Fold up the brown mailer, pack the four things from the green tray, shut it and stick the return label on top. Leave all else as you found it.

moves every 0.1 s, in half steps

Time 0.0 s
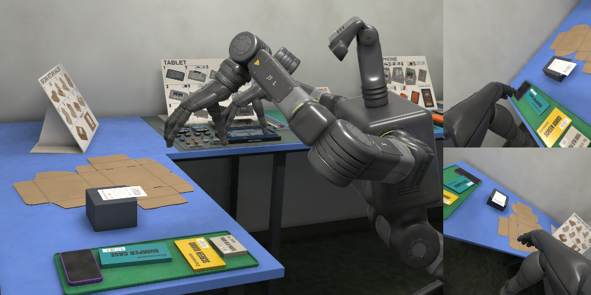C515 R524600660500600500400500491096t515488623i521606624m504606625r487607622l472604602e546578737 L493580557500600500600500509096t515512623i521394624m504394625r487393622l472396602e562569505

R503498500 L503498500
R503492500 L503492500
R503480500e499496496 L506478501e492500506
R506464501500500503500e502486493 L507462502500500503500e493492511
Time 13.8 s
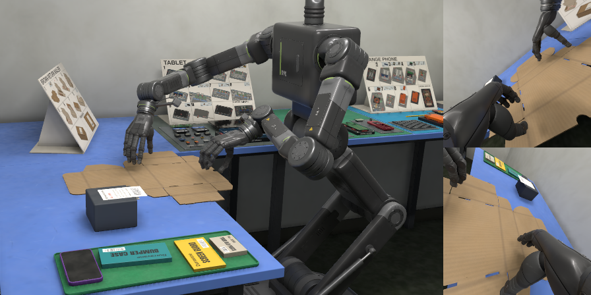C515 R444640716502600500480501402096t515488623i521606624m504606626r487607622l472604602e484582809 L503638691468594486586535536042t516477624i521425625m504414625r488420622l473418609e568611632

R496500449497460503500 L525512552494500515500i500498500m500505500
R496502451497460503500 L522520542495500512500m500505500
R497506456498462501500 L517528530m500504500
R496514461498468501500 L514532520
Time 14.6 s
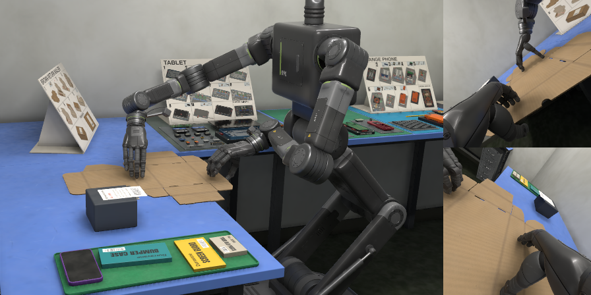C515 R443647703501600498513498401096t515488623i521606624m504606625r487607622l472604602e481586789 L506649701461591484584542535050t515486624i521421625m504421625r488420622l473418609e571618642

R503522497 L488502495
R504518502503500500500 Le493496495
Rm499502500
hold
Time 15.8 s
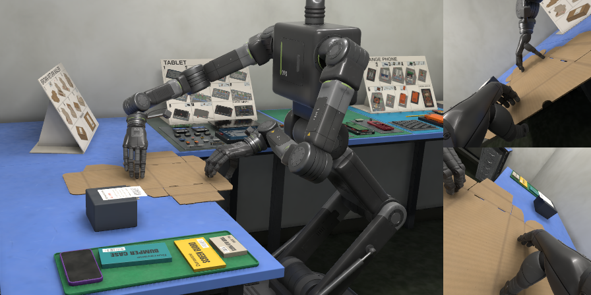C515 R443647703500600496513496401096t515487623i521606624m504605625r487607622l472604602e481586789 L505649700461591484584542535050t515486624i521421625m504421625r488420622l473418609e570617641

hold
L488496495
Rm499506500 L471492487
L464474485
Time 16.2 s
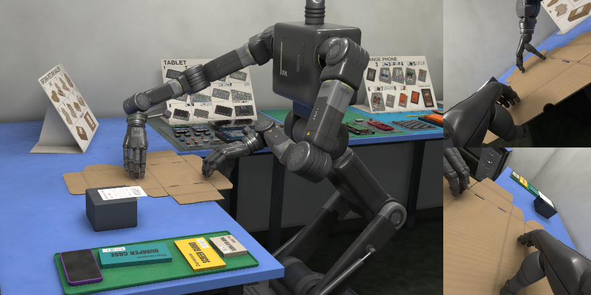C515 R443647703500600496513497401096t515488623i521606624m504606625r487607622l472604602e481586789 L502648699461591484584542535051t515487624i521421625m504421625r488420622l473418609e569616641

L474448488t500499500e475484489
L480420491e467480491
L475398489t501495500e458478493
Rm500502500 L469390487t502493500e453474497
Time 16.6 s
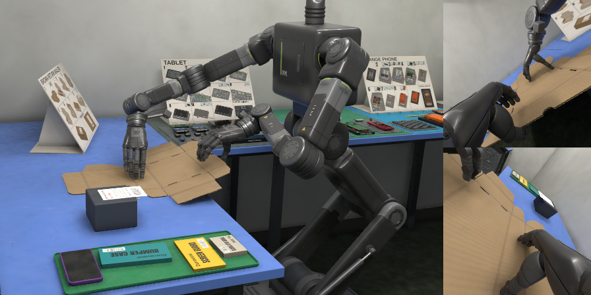C515 R443647703500600497513497401096t515488623i521606624m503609625r487607622l472604602e481586789 L498632697461591484584542535054t514490624i521421625m504421625r488420622l473418609e563613639

Rm501501500 L457390483e446470498
L449398480t502493500e446464498
L442414478t502494500e451464497
R504516502t501502501m501500501 L440422475e455464496
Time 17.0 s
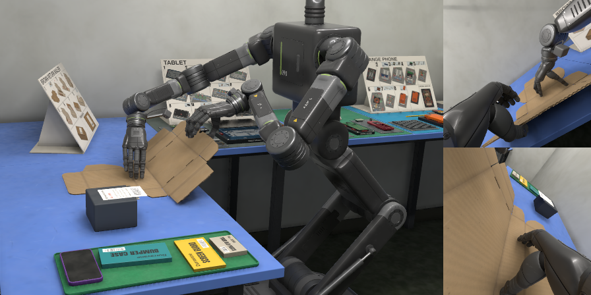C515 R442647703500600497513497401096t515488623i521606624m504609625r487607622l472604602e481586789 L488613693461591484584542535049t515485624i521421625m504421625r488420622l473418609e553606639

L437428474e456462495
Rm501499501 L463454484t501496500
L510504502
L547548516
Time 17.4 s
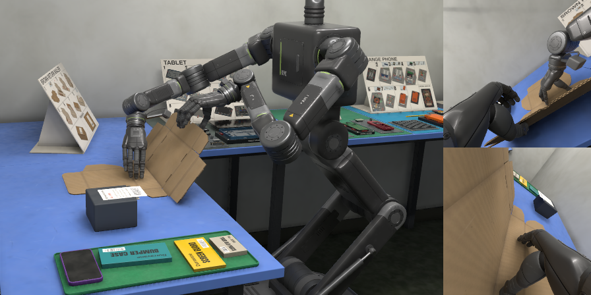C515 R442647703500600497513497401096t516487623i521606624m504608625r487607622l472604602e481586789 L482607691462591484584542535048t516484624i521421625m504421625r488420622l473418609e548602638

Rm500499501 L559566521t500498500
Rt500503501m500498501 L555568519t500499500
L549574519e540530501
R508496509504506499500t500506501i500495501m500493500r500495500l500496502 L544584518t500501500e541528499
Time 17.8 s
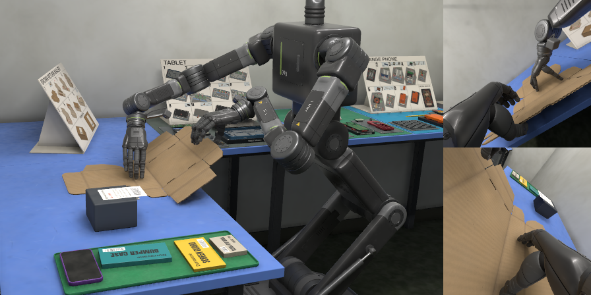C515 R443647703500600497512497401096t515487623i521606624m504608625r487607622l472604602e481586789 L495623696461591484584542535047t516483624i521421625m504421625r488420622l473418609e557609639

R511456522504516499500t500511501i500489501m500487500r500489500l500492504 L538600515e547528500
R513434541504526499500t501511501i500488501r500488500l500492504 L533612512t499502500e551528502
R512442558502534499500i500493500m500489500r500489500 L523616509e545522501
R513474575502538499500t500506500i500495500m500495500r500495500l501495502 L523594509t499502500e535518505
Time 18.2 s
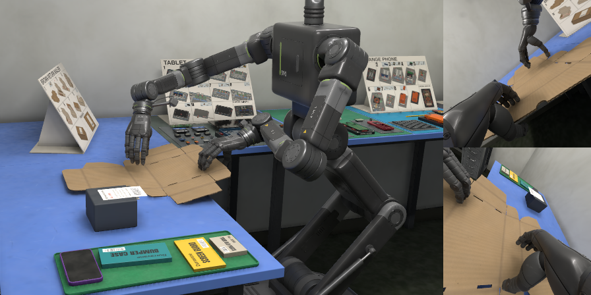C515 R445638712500600499493499400079t515499624i521593625m504593625r488593622l472596607e481581801 L500645698461591483584542535049t515485624i521421625m504421625r488420622l473418609e566615640

R511488582502540499500t500507501m500498500r500497500 L533550512
R509492583503540500500t500522500i500489501m500495500 L543514517
R510492580502540499500t500505500i500498500m500498500 L547500518
R510496578502540499500t500496499i500501499m500499500l500498501 L540478511t500506500i500494500m500495500r500495500l500495500
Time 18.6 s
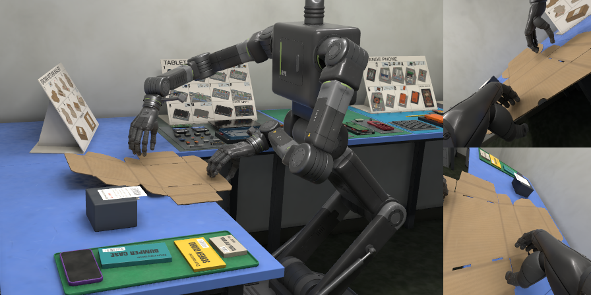C515 R446636729500600500466500406060t515513625i521587626m504589625r488591622l473593608e487578818 L508649702461591484584542535050t515486624i521421625m504421625r488420622l473418609e571618642

R506500573502540499500i500505499 L526438499t500510500i500490500m500490500r500490500l500491499
R503504566502540499500t500493500l500499501 L500406482t500505500i500495500m500495500r500495500l500496500e514504498
R500508560502540499500l500501500 L473398465t500507500i500494500m500493500r500494500l500495499e509502495
R499512555502540499500 L449410449502500496500t500509500i500491500m500491500r500491500l500492497
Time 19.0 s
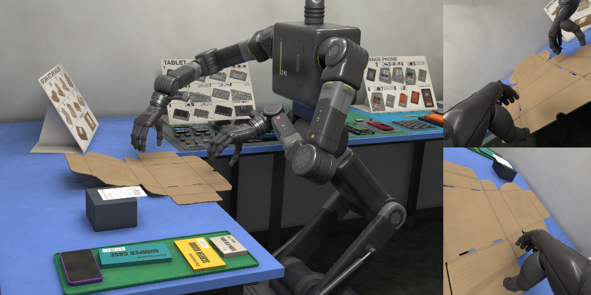C515 R446637742501600500441501419072t515503624i521591625m504590625r488591622l473592608e494575829 L507632698462591484584542535067t515494625i521412626m504412626r488412622l472410609e573618642

R499514552502540499500 L429424440504500489500t500514500i500489500m500486500r500488500l499489495
R498516551502538499500 L415436435506500482500i500490500r500489500
R499520545503534500500 L408448433508500478500e443458472
R500528534501526502500 L408452433510500478500e441454473
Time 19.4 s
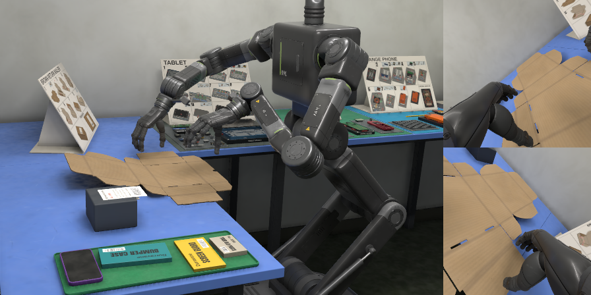C515 R446641752502600501423502436072t515503625i521591625m504590625r488591622l473593608e498575835 L490620685474596488589529536092t515507624i521400626m504400626r487399622l472403606e564612637

R501534517500514500500 L406452430510500478500e439442470
R502538506 L407454432511500475500e440438475
R503540500 L404454432509500477500e439438483
R502534499 L407456435510500478500e441444495
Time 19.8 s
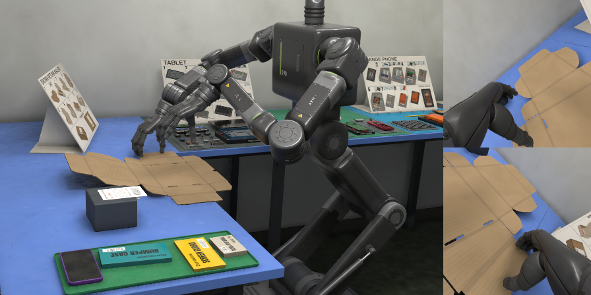C515 R445647753500600499421500439071t515502624i521589625m504588624r488591622l473593608e500577835 L472611672490599495592511538092t515507624i521400626m504400625r487399622l472403606e551600632

L407456435510500478500e439442502
Rt500501500m500503501 L425466448509500482500
Rm501504502 L456482472
R507530505 L486496493
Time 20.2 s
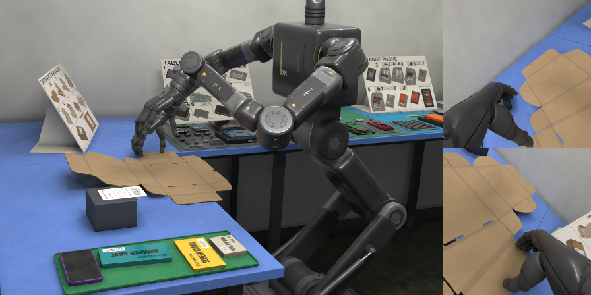C515 R445647753500600499420499439071t515502624i521589625m504587624r488591622l473593608e500577835 L460605663500600501592500538092t515507624i521400626m504400625r487399622l472403606e542591632

Rt500502500i500503501m501506502
Ri500503501
Rt500503501m501507502
hold
Ri500503500m501507502 L495504497
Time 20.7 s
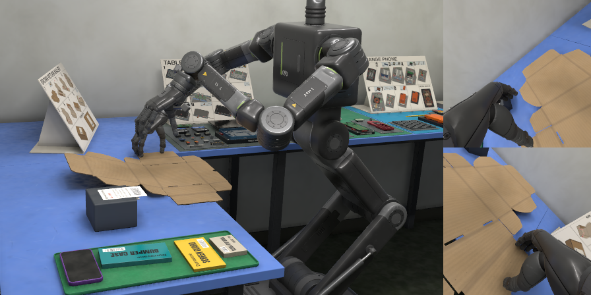C515 R445646753500600499420499439071t515503625i521589626m504588625r488591622l473593608e500577835 L461605663499600500592501538092t515507624i521400626m504400625r487399622l472403606e542591632

Rt500502500 L493506498
Rm500508502
Ri500504499
Rm500509501
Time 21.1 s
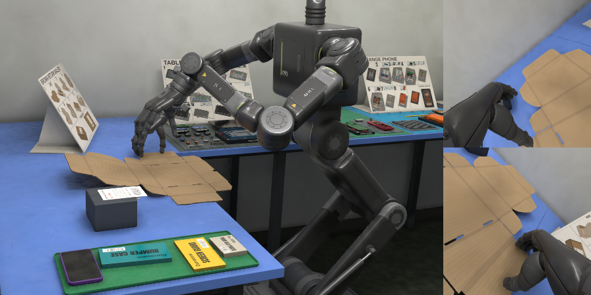C515 R445646753499600499420499439071t515503624i521590626m504588625r488591622l473593608e500577835 L460606663499600500592501538092t515507624i521400626m504400625r487399622l472403606e542591632

hold
Ri500499500m501510501 L492504496
Ri500497500 L464522485
Rt499503500m500511502 L430544472
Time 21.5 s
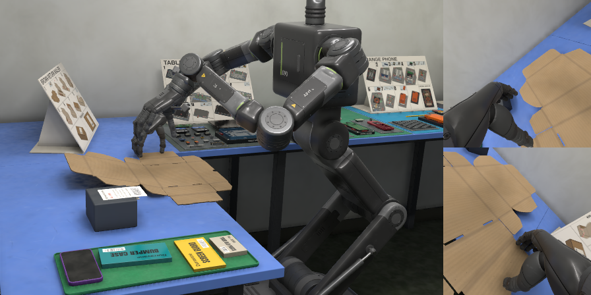C515 R445647753500600500420500439073t515503624i521593625m504589624r488591622l473593608e500577835 L458607662499600500592501538092t515507624i521400626m504400625r487399622l472403606e542591633

L407560463499502498500
Ri500498500m500511502 L401564463
Rm500512502 L401564463500502500500
Rt499503501i500498501 L404566463
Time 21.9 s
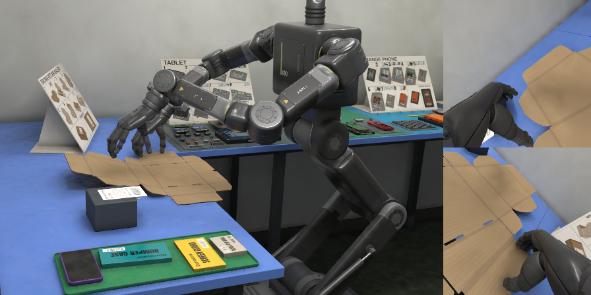C515 R445647753500600500420499440072t515503624i521591625m504589624r488591622l473593608e500577835 L440619655501600500593499537092t515507624i521400626m504399625r487399622l472402606e535588639

L424570472
Rm500513503 L452574483
Ri500498500m500514502 L477576491
L493570498
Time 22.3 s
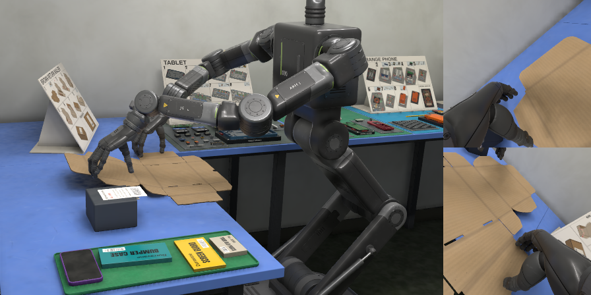C515 R445646753500600499420499440072t515503625i521590626m504589625r488591622l473593608e500577835 L430631651501600500593499537092t515507624i521400626m504399625r487399622l472402606e529586648

L511536504l500497499
Rm500515502 L523492509e522516474
Rt499503500 L532448510501504502500
Ri500501500 L535428510500506500500
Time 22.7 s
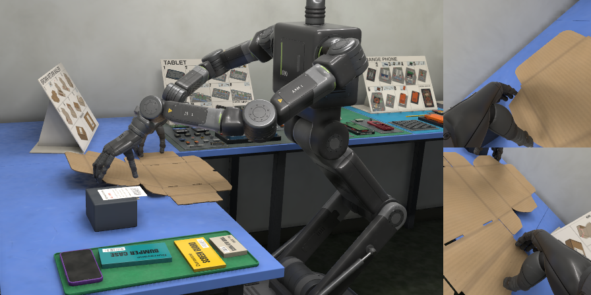C515 R445646753499600499420499440071t515503625i521589626m504589625r488591622l473593608e500577835 L433635652500600500593500537093t515507624i521399625m504399625r487399622l472400605e533589644

Rm500516502 L538424508500514500500
Rt500503500m500516501 L539432506500522497500
L538446499500532497500
Rm500516501 L534454497500538497500i501504501
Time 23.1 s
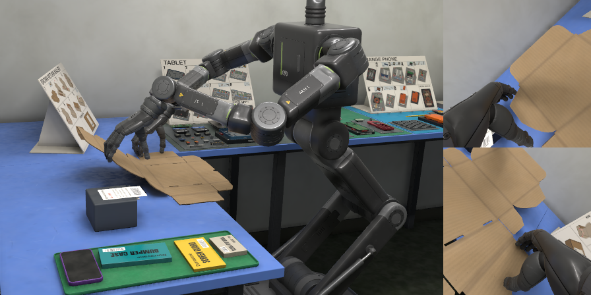C515 R445646753499600499420499439071t514504624i521590626m504589625r488591622l473593608e500577835 L441621654499600499597501526094t515507624i520397625m504399625r487399622l472400604e538589635

Rm500516501 L535462495502540499500i501505501
Rm500516501 L533464496502542499500
L536468496502542499500i502505501
Rm500516501 L534468497500542497500i502505501
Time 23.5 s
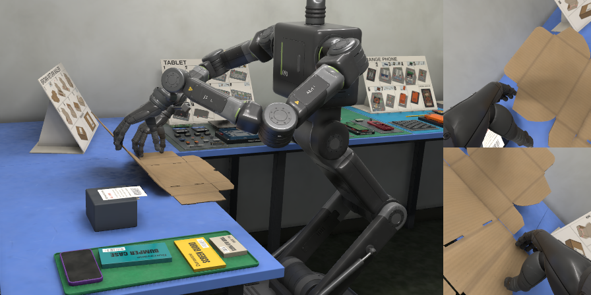C515 R445646753499600500420499439071t513504624i521590626m504590625r488591622l473593608e500577835 L449611653499600500600501495093t515507624i520399625m504399625r487399622l472400604e544587627

Rt502502501 L536472499500542497500
Rt503501501 L535476502502542499500
Rm499516501 L535480502502542499500i502503501
Rt504500500 L538484502500542497500
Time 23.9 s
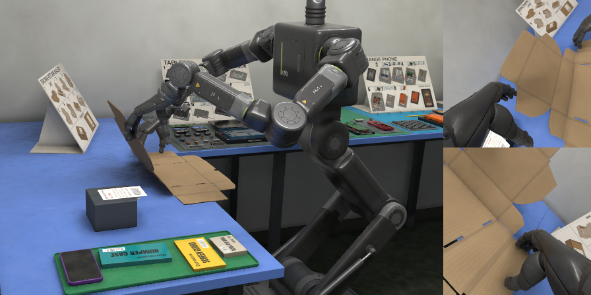C515 R445646753499600500421499439071t513505625i521590626m505591625r488591622l473593608e500577835 L457606653499600500594501467092t515507624i520401625m504399625r487399622l472400604e548586622

L537486503500542497500
Rt505500500 L537486503500542497500i502502501
Rm498515501 L535490505502542499500
Rt506500501 L535494505500542500500
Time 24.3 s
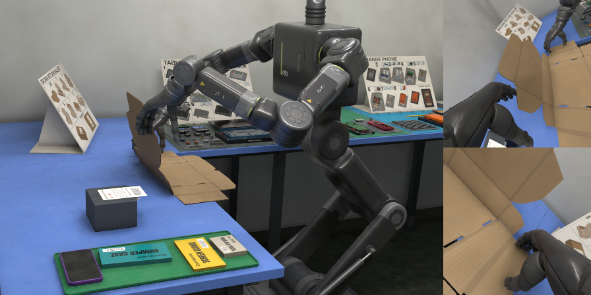C515 R445646753499600500421499439071t513504624i521590626m505591625r488591622l473593608e500577835 L465603654499600500581501441092t515507624i522401626m504399625r488399622l472400604e551584619

Rt506499501 L535498505499540498500
Rt507499500 L538500508500540497500i500501500
Rt507499500m498515501 L552508516500532497500e527502483
Rt508499500 L570516525502520499500
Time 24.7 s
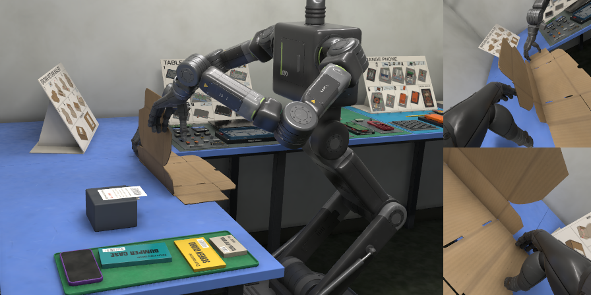C515 R445646753499600500421499439072t514504624i521590626m504591625r488591622l473593608e500577835 L474603656500600500563500422092t515507624i522401626m504399625r487399622l472400604e555584616

L578528531500510500500i501500500
L571540532i500499500
Rt507499500 L538562530
Rm497514501 L505582527500500497500
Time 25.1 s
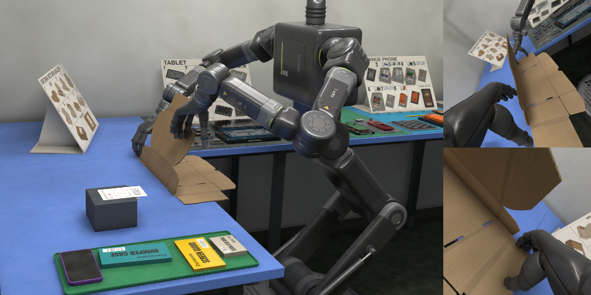C515 R445646753499600500421499439072t515504624i521590626m504592625r488591622l473593608e500577835 L488610663499600500560501420092t515507624i521400625m504399625r488399622l472400604e566590613

L483592530
Rm498513501 L479592531
Rt506499501 L474582525
Rm498513501 L468574511
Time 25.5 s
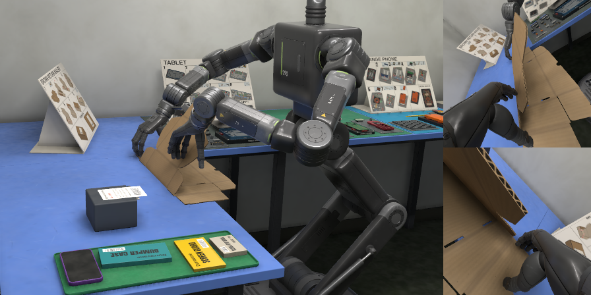C515 R445646753499600499421499439073t516503624i521590626m504591625r488591622l473593608e500577835 L485628668500600500560500420092t515507624i521400625m504399625r488399622l472400604e565597619

L464562501
Rm498512501 L467552498
Rt505500500 L479532497
hold
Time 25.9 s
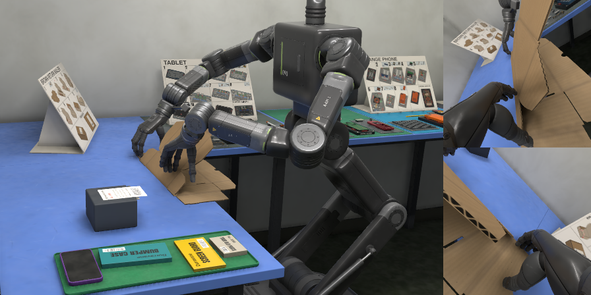C515 R445646753499600500421499439073t516503625i521590626m504592625r488591622l473593608e500577835 L479637668500600501560501420093t515507624i521399625m504399625r488399622l472400604e563600623

hold
Rt504500500 Li501502501
Rm499511501
hold
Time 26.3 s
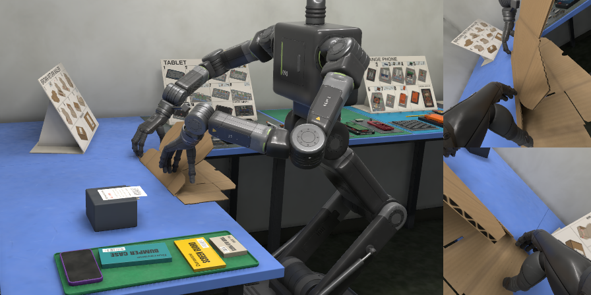C515 R445646753499600499421499439073t516503624i521590626m504592625r488591622l473593608e500577835 L479638668499600500560501420093t515507624i521399626m504399625r488399622l472400604e563600623

Li501503500
Rm499510501
Rt503501500
L507484499
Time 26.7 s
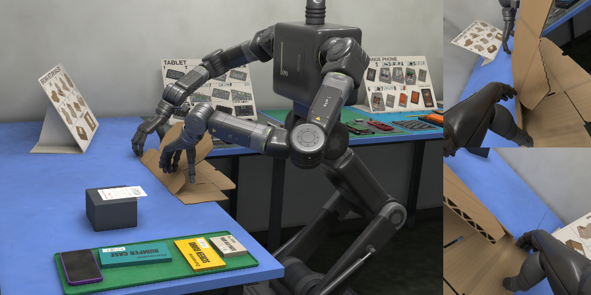C515 R445647753499600499421499439073t516503624i521590626m504592625r488591622l473593608e500577835 L479638668499600500560501420093t515507624i521399625m504399625r488399622l472400604e563600623

L527446495
L538410484
Rm499509502 L533396462500496500500
L522404442500488497500
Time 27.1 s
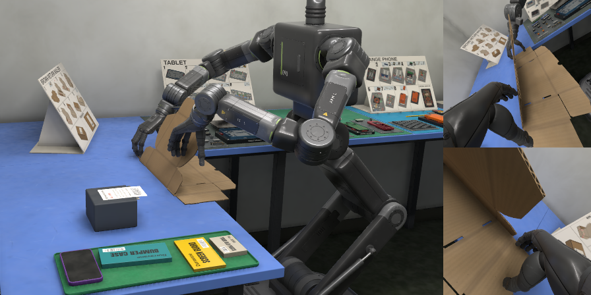C515 R445647753499600499421499439073t516503624i521590626m504592625r488591622l473593608e500577835 L486621664499600500561501421092t515507624i521401625m504399625r488399622l472400604e567595617

Rt502501501 L516418429500482497500i501501500
Rm499508502 L517434421500474497500
L519454414500468500500i501500500
R510512499503498495500t502500501i500502500m499511502r500502500l500502499 L522476435501462502500t500496500i500505500m500505500r500504500l500501501
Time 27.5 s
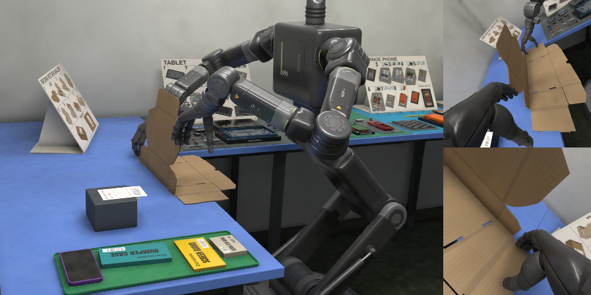C515 R445646753499600500421499439073t516503625i521590626m504592625r488591622l473593608e500577835 L491608648499600500575500434091t515507624i522402625m504400625r487399622l472400604e574588609

R518470487503490495500t502499500 L521504488501462507500t500490500i499511500m500510500r500509500l500506503
R525444471502480496500t500498500m500510501 L521522535503462513500t500489500i499512500m500512500r500511500l500508504
R525444458503470500500t498499499m501498499 L523526556503464516500t500490500i499512500m500512500r500511500l500511504
R529466450503462503500m501492499l500499500e479490484 L527526558501462517500t500490500i500505500m500512500r500511500l500511502
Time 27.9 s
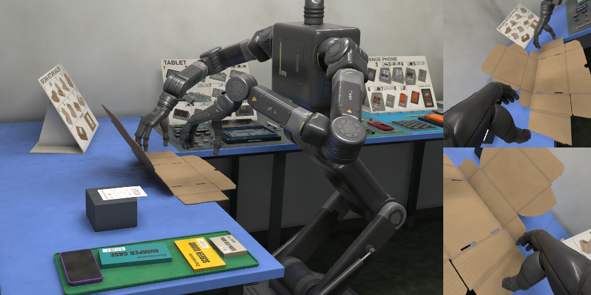C515 R450638747500600502431501428079t516502625i521592626m503600626r488593622l472594607e498574835 L495612654491600500590508456065t515495625i521416625m504413626r488411622l472410609e585591608

R529484444503458503500m501491499 L527526558501464517500t500490500i500505500m500505500r500510500
R528490440501458504500l500499501 L525528558503464516500i500504500m500505500r500504500l500505500
R528492440501460504500l500499501 L523528556503462516500t500498500r500503500l500503500
R528494440501460504500 L523528556503462516500t500502500i500501500m500501500
